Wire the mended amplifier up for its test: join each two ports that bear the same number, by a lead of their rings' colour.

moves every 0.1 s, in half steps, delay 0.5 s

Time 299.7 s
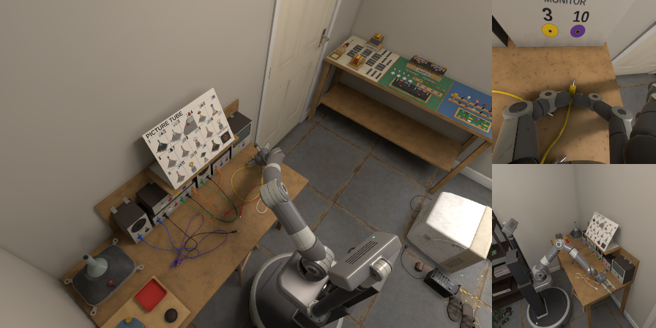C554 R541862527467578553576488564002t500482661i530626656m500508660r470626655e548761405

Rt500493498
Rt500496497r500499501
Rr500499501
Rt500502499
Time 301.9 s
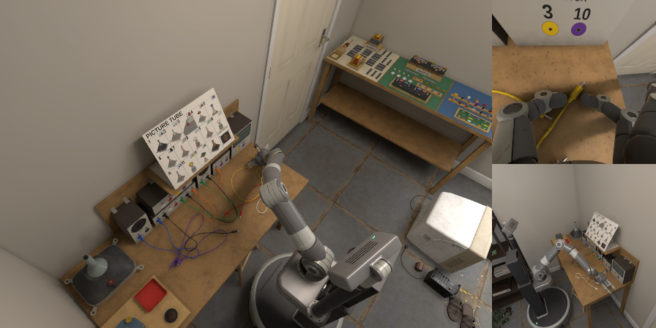C554 R541863527467578553576489565021t500476657i530625657m500521660r470625657e549762406

R499500501501524499500
R497500500499532499500t500499501
R499500501499536499500
R497500500501536499500
R496498501501536499500
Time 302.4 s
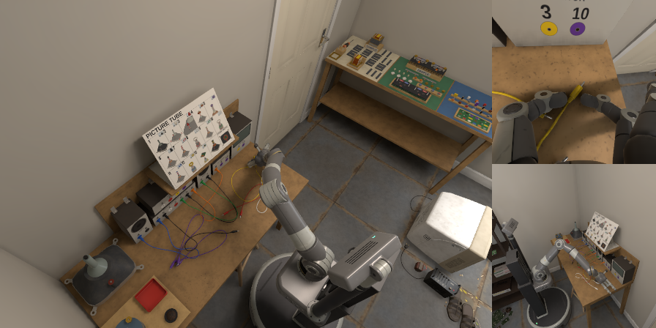C554 R541863527468578554577489562021t500476657i530625657m500521660r470625657e548762405

R497498503501536499500
R497500503501536499500t500501500
R497500500501536499500
R497498500500536500500
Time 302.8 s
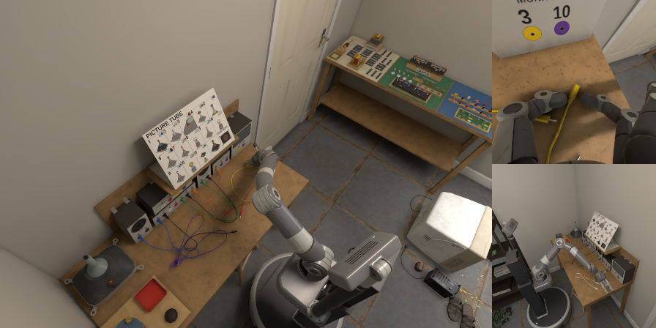C554 R541863527480579558589489545022t500476658i530625657m500521660r470625657e541765400

R499500501500532500500
R499504501501524499500
R499508501501512499500
R499508501
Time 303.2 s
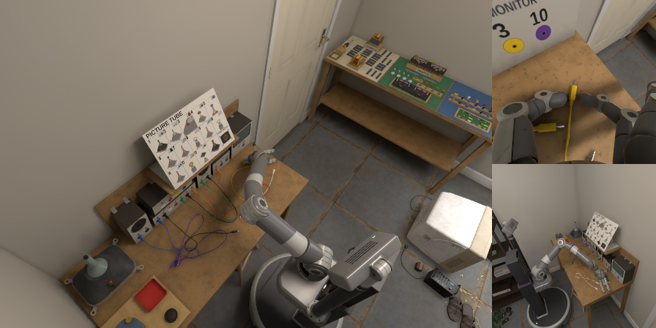C554 R541863528499578562598488516022t500476658i530625657m500521660r470625657e529775393

hold
hold
Rt500503501m500496500
Rt500504501m500495500
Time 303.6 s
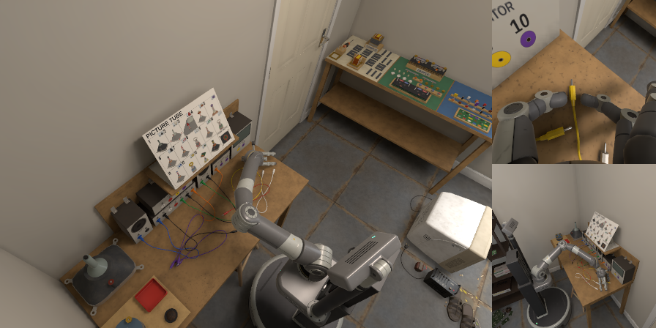C554 R541863528513578561599488495021t500477658i530625657m500521660r470625657e521789389

Rm500495500
R503506500t500503500m500495500
Rt500503500m500495500
Rt500503500m500495500
Rt500503500m500495500
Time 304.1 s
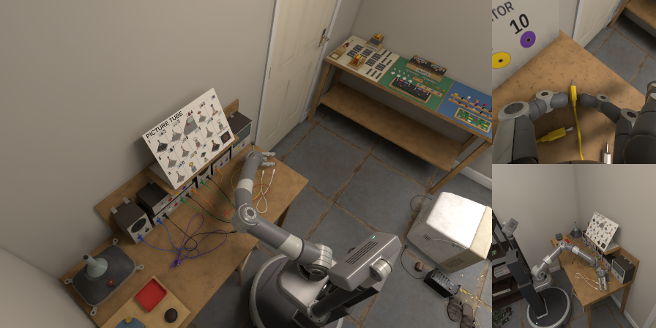C554 R540863528513578561599488494017t500479657i530625657m500519660r470625657e520791389

Rt500503501m500495500
Rt500503498i500499501m500494496r500499501
Rt500511493i500494505m500481487r500494505
Rt500519487i500493506m500470476r500493506
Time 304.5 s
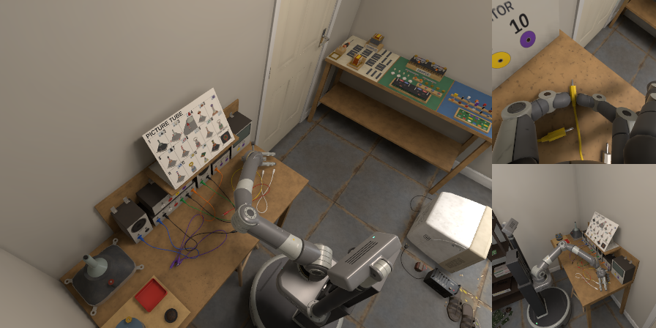C554 R540864528513578561599488494008t500482657i530625657m500513660r470625657e520791389

Rt500521485i500492506m500467473r500492506
Rt500523484i500492506m500466472r500492506
Ri500492506r500492506
Ri500492505r500492506
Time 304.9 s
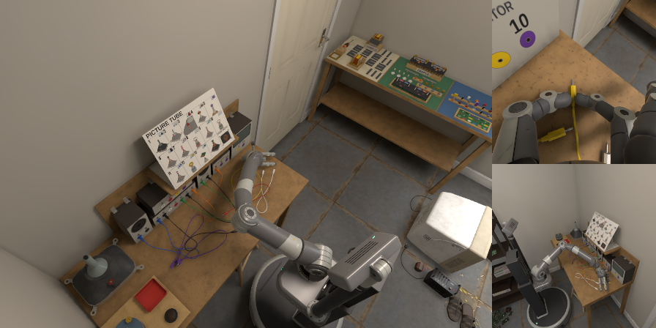C554 R541864528513578561599488494004t500483658i530624657m500511660r470624657e520791389

Ri500492505r500492506
Ri500492505
Ri500508495r500507494
R500506500500500503500i500518487r500515486
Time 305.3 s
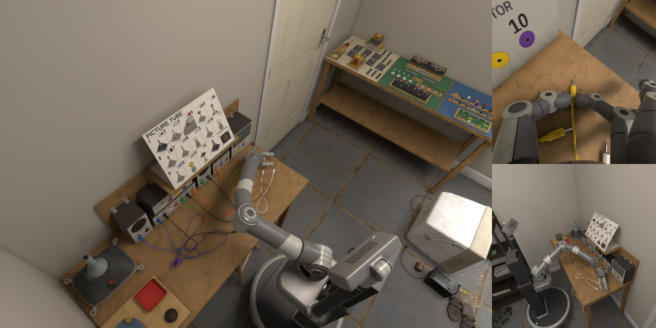C554 R541863528514578561599488494004t500484658i530615665m500511660r470618662e520791389

Ri500518486r500516485
Ri500512490m500465472r500510490
Rr500500501
Rr500498503
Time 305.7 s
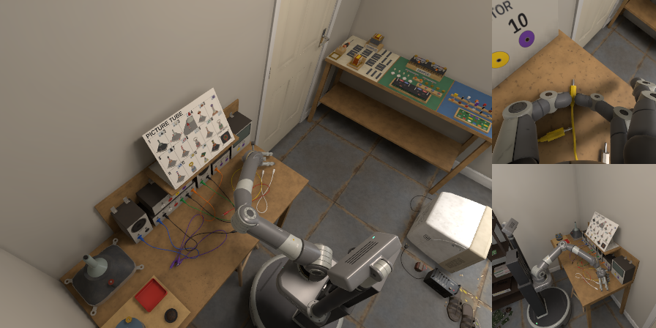C554 R541863528514578561599487494004t500484658i530606671m500511660r470616664e520791389

hold
hold
hold
hold
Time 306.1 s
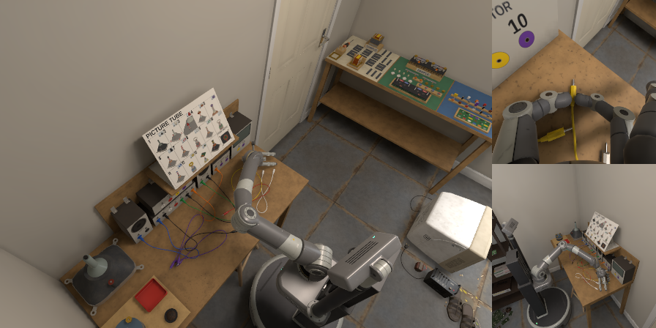C554 R541863528514578561599488494004t500484658i530625656m500511660r470629653e520791389

R499494501
R499478501500498500500
R494456503499486501500
R487444504498470504500e537426504
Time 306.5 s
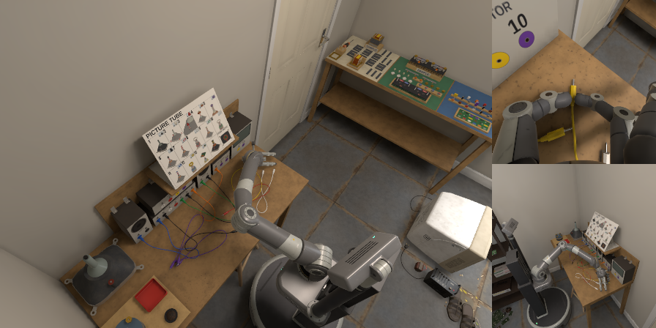C554 R541863528513578561599488494004t500484658i530627655m500511660r470625656e520791389

R481456506497458506500e555410515
R474472507497452508500e572406531
R473482509494450511500
R474490507492448512500
R471496507492448515500
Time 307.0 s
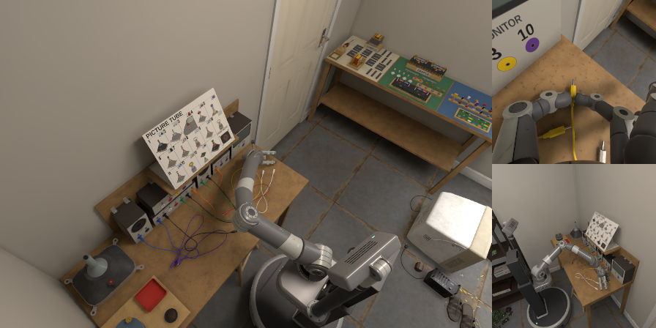C554 R540860528512578561599488496003t500484658i530627655m500511661r470625657e522786389

R474500507489450515500
R476508509488452514500
R477516508490458512500
R480518508493472510500
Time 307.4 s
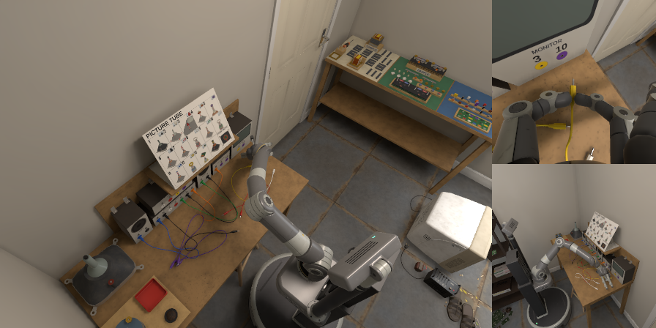C554 R534852530485580558594494532003t500484659i530627655m500511661r470625657e536768395

R484518509496486504500
R491514505499494501500
R499506501
hold
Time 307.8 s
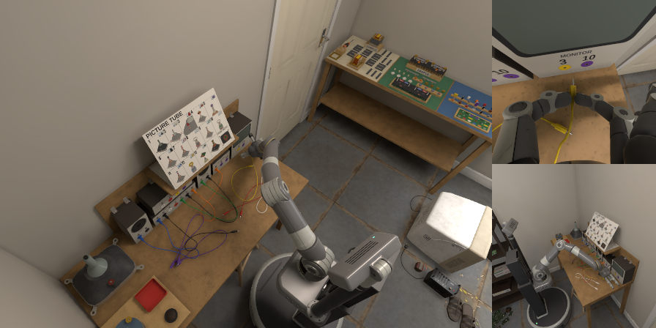C554 R527852531458581542576505565003t500484659i530627655m500511661r470625657e551762409

hold
hold
hold
R497498503
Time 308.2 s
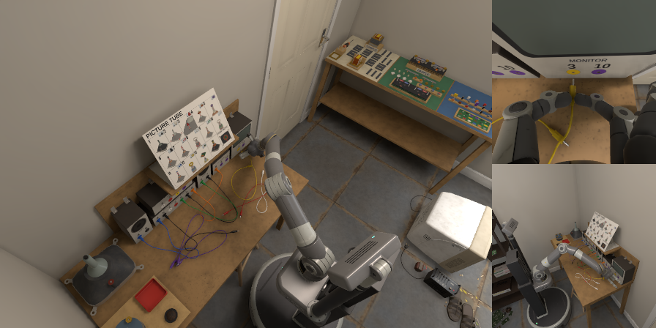C554 R524855532450580532565510575003t500484659i530627655m500511661r470625657e555766417

R493496507
R493496507
R493498507
R493498507
R490498507
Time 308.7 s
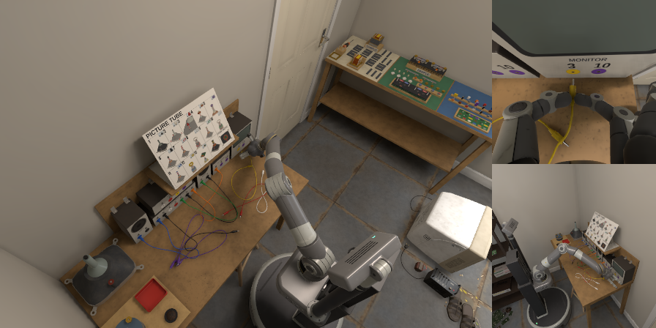C554 R524855532450580532565511575003t500484659i530627655m500511661r470625657e555766417

R491498505
R494500505
hold
hold
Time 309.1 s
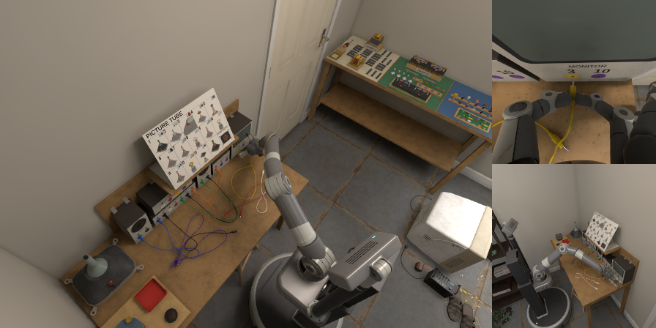C554 R522854534450580532565511575003t500484659i530627655m500511661r470625657e555767418

R493500504
R486500505
R484498506e490512504
R486498505
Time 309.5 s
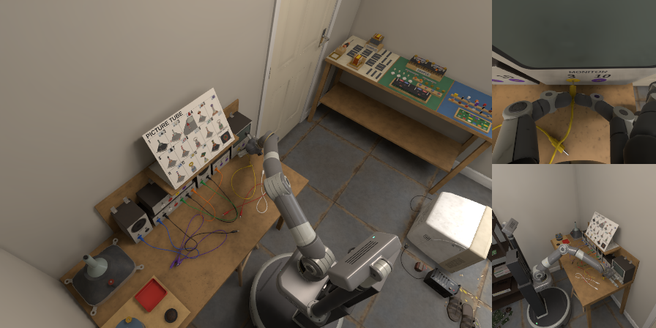C554 R521854535450580532565511575003t500484659i530627655m500511661r470625657e554769419

R487498504
hold
hold
R484500504501498501500
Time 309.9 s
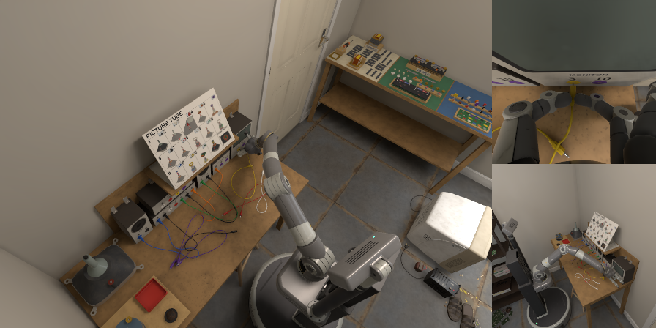C554 R520854536450580532565511575003t500484658i530627655m500511661r470625657e554769419

hold
R483500505
R484498506
hold
hold
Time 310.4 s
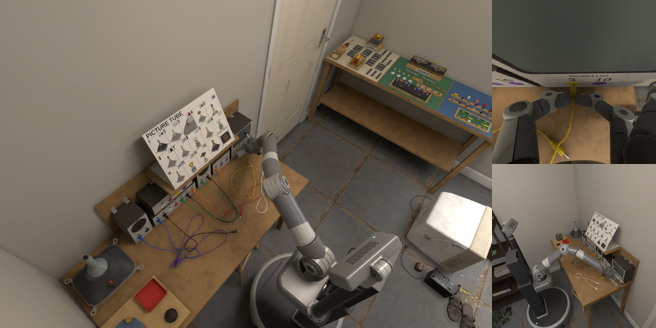C554 R520854536450580532566511575004t500484658i530627655m500511661r470625657e553770419

hold
R490498501t500518488m500472480r500501499
R493498501t500506496m500489494
R496498501t500499500m500501500r500501500
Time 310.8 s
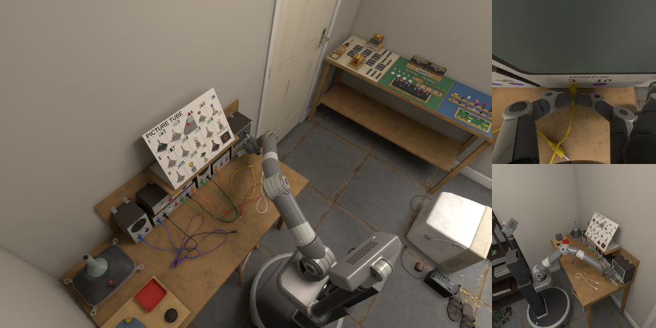C554 R519854536450580532565510575004t500484658i530627655m500511661r470625657e553770419

R497498500t500498500m500502500
R504494496t500496500m500503500
R513488491t500495500m500504500
R525474485t500492500i500499501m500510500
R532464479t500495500
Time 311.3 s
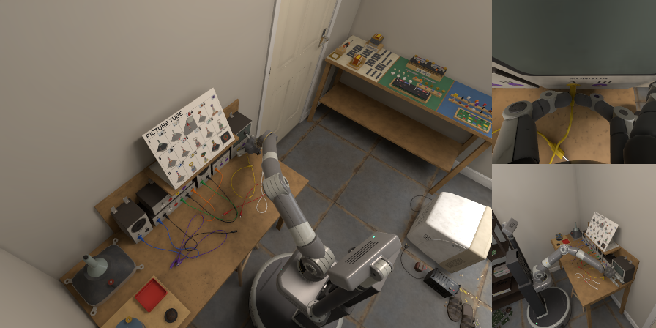C554 R519854536450580532565510575004t500484659i530627655m500511661r470624658e553770419

R536460475i500499501
R535462476i500499501m500502499
R525472483
R515484489
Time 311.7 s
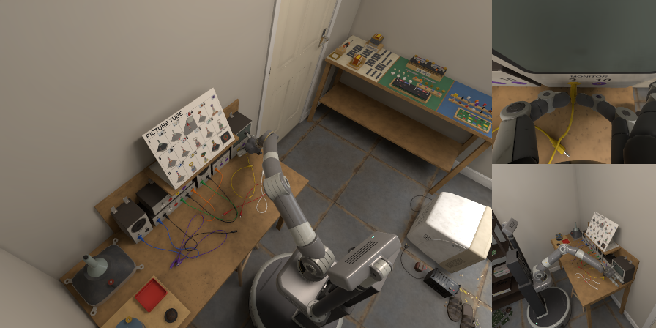C554 R520852535449580532565510575011t500480658i530626655m500514661r470625657e554769418

R506492495
hold
hold
hold
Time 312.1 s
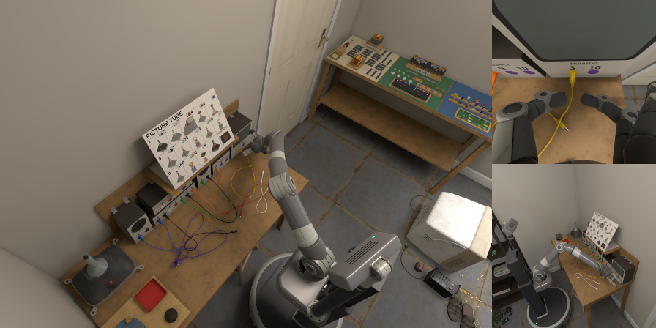C554 R528844530449580533565510575023t500476658i530625656m500522660r470625657e557761413

hold
R505492490500498500500t500502500
R507486478500494500500m500499500
R502482452501484499500t500501500
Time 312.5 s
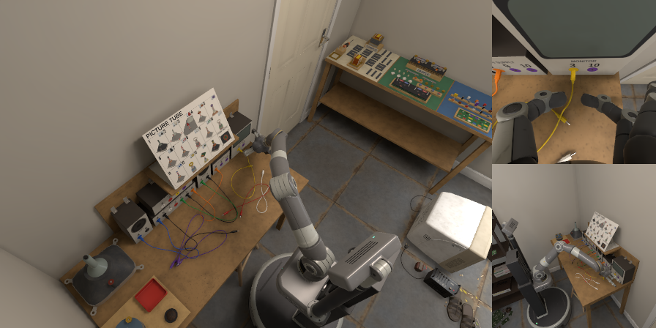C554 R529842529449580532565510575023t500475658i530625657m500522660r470625657e559759412

R493486428503472497500
R484494409506462497500e519460458
R477500401507458499500
R472506398506456500500
R472506398504456499500
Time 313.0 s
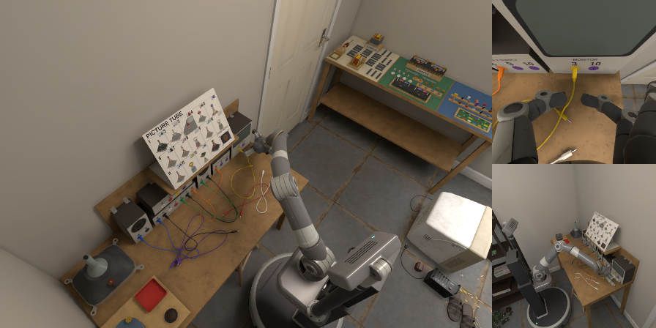C554 R530841527449580531563510577022t500477658i530625657m500522660r470625657e560757411

R470506397506454500500
R470506397506454500500
R473508397506456500500
R472508398507456502500
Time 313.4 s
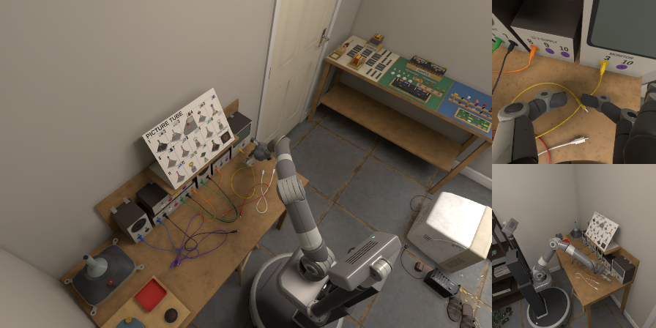C554 R527839508443579522542505591020t500477658i530625657m500521660r470625657e564748401

R472506398506456503500
R472506398506454503500e510488475
R470508397504454504500
R469510398504456504500
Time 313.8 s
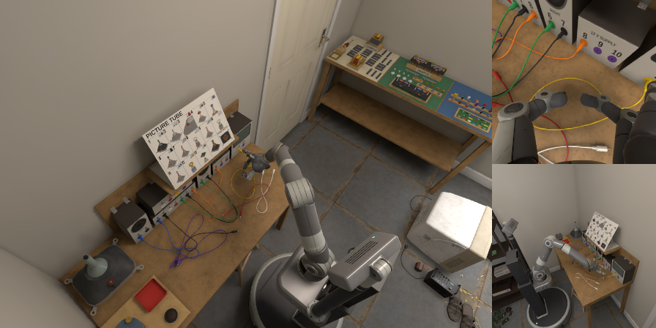C554 R521841485438578506509500600020t500477658i530625657m500521660r470625657e571741393

R473514408503462503500
R472518422503468503500
R477522448500478503500
R486520472499490501500
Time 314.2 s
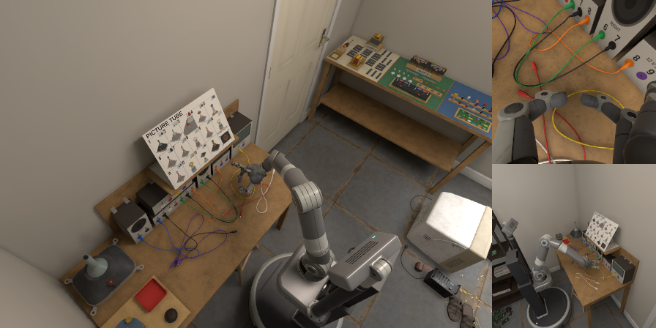C554 R515842462437577490476494597020t500477658i530625657m500521660r470625657e575736387

R493512490
hold
R500500500500500500500
hold
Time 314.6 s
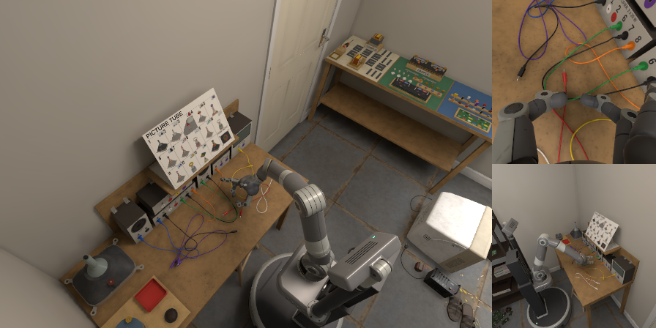C554 R510845443440576476452490587020t500477658i530625657m500521660r470625657e577735383

hold
R497504500
R493510495
R486520491500502500500
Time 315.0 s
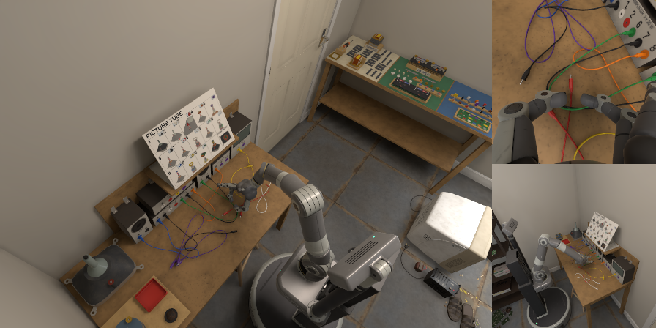C554 R507848437441576472446489584020t500477658i530625657m500521660r470625657e575735384

R479530486500504500500
R474540486500504500500
R474544486503504500500
R481544488501504501500
R490540493
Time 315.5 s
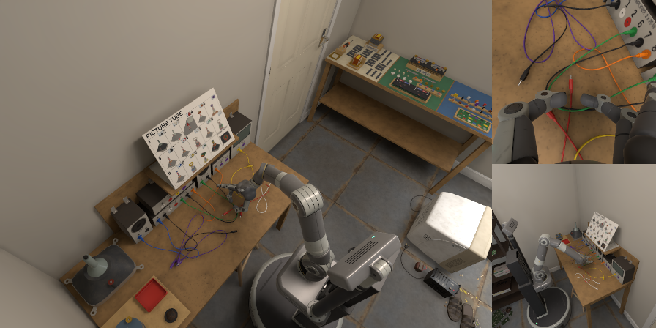C554 R506850437441576472446489584020t500477658i530625657m500521660r470625657e574736384

R496530498
R499518499
hold
Rr500498502
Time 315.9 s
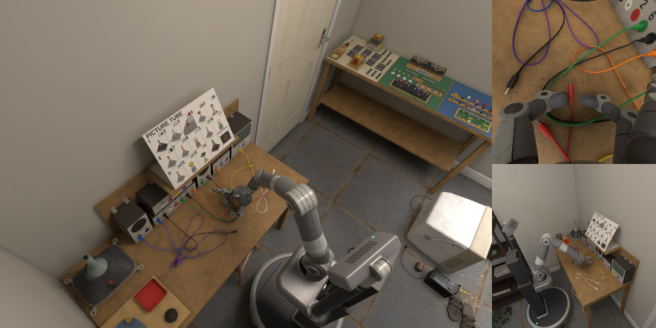C554 R500858434440576474449489585020t500477658i530625657m500521660r470625657e570738385

hold
Rr500497503
Rt500502501m500496500r500497502
Rt500504501m500495500r500498502
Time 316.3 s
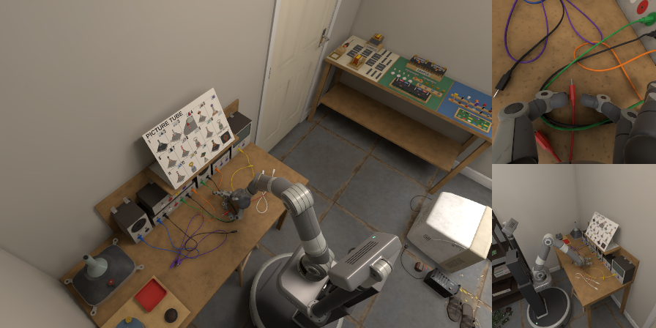C554 R500863433439575474449488585020t500478657i530625657m500521660r470627655e567740387

hold
Rt500504500m500495500
R500506500499500499500m500495500
R500506500t500503500m500495500r500499501
Rt500503501m500495500
Rt500503501m500500501
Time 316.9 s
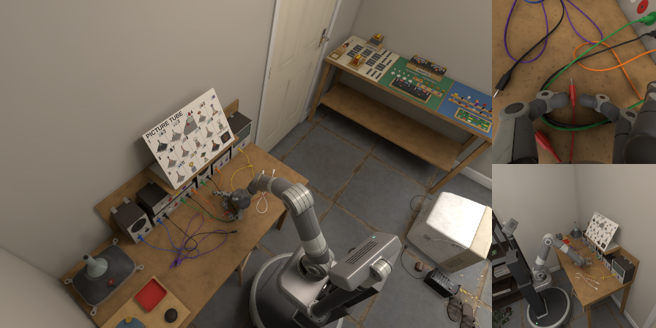C554 R500863433439576475450488586016t500479657i530625657m500518660r470625657e567740387

Rt500507497i500497503m500487493r500497503
Rt500515491i500493506m500474482r500493506
Rt500522485i500493506m500465472r500490508
Ri500492506r500491508
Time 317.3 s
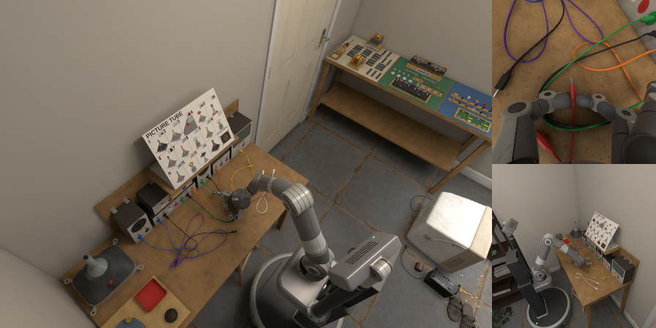C554 R500864433440576475449488585006t500483657i530625657m500513660r470626656e567740387

Ri500492506m500465472r500493506
Rt500523483i500492506r500493506
Ri500492505m500464471r500490508
Ri500508493r500505496
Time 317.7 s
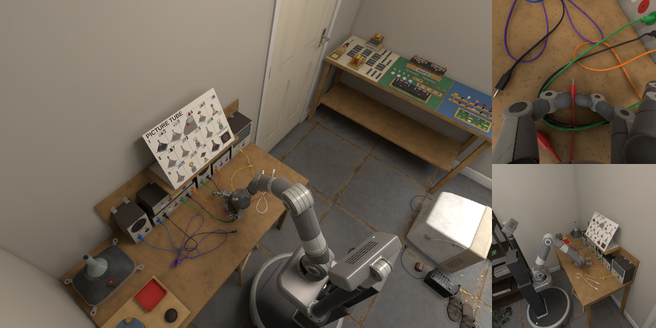C554 R500864433440576475449488585004t500484658i530622659m500512660r470626656e567740387

Ri500516487
hold
Rr500502498
hold
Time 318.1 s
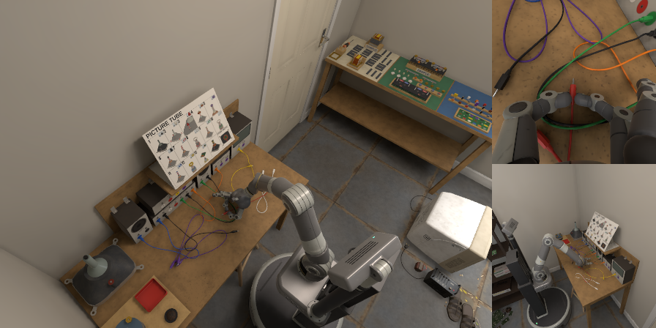C554 R500863433440576475450488586004t500484658i530613667m500511661r470623659e567740387

Rr500501499
hold
hold
hold
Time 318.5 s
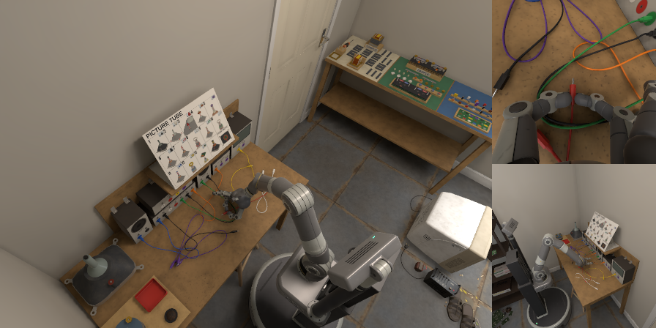C554 R500863433440576475450488585004t500484658i530624658m500511661r470625657e567740387

hold
R500496497
R497480497499502499500
R486454494500510500500
R472438490500520500500
R452448487500534500500
R433466483501546499500
R420480484501552499500
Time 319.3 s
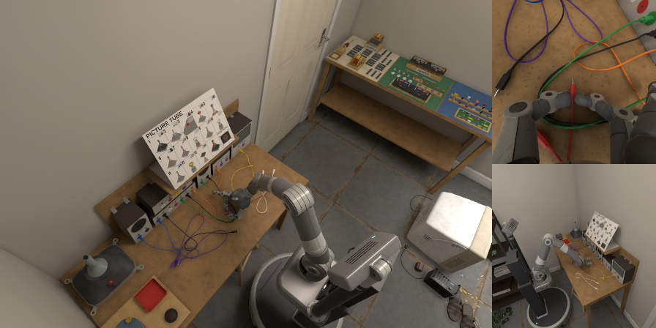C554 R500863433440576475450489586003t500484659i530626656m500511661r470625657e567740387

R417488484503554500500
R421494488503550500500e481500458
R425496490501546499500
R432498491501540499500
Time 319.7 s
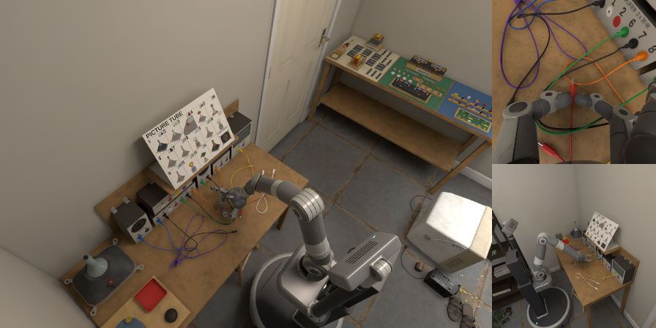C554 R492852431436576487468489594003t500484659i530626656m500511661r470625657e574734378

R442498496503534500500
R451498496503530500500
R451500496501528499500
R448500496501530499500e434538425
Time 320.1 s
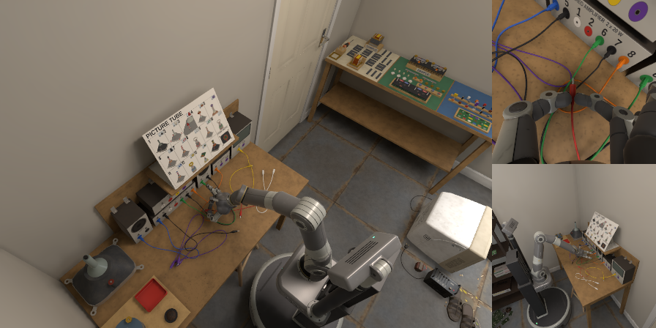C554 R474849429437577512505488599003t500484659i530626655m500511661r470625657e573733368

R446502498501532499500e426552410
R446502498503534500500e421566405
R442508502503534500500e418582410
R439516507503536500500e417594427
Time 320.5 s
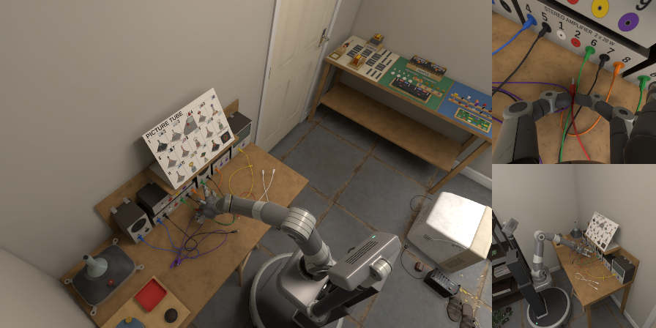C554 R463849428442577527528488595003t500484659i530626655m500511661r470625657e564736359

R447520510501528499500e432582459
R465518513500516500500e458550490
R485514514501506501500e480520505
hold
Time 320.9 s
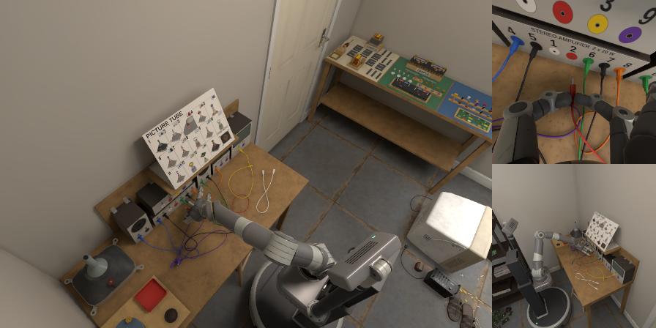C554 R450850427452578541552487585003t500484659i530626655m500511661r470625657e548747341

hold
hold
R500500500
hold
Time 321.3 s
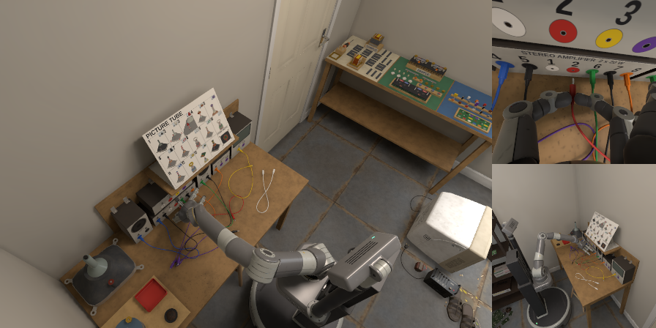C554 R441854430461578549566486574003t500484659i530626655m500511661r470625657e534763331

hold
R497500503
R493500507
R491500508
R493500507
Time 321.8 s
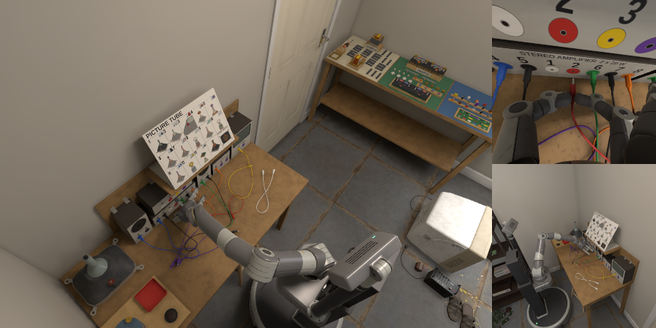C554 R440854430460577550565486574003t500484659i530626655m500511661r470625657e533764332

R491500505
R491500508
R493500507
R494498505
hold
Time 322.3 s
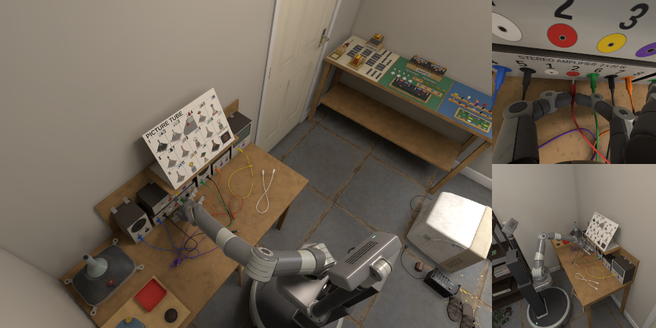C554 R439854431461577550566486574003t500484659i530626655m500511661r470625657e532765333

hold
R495500507
R493500510
R491498511
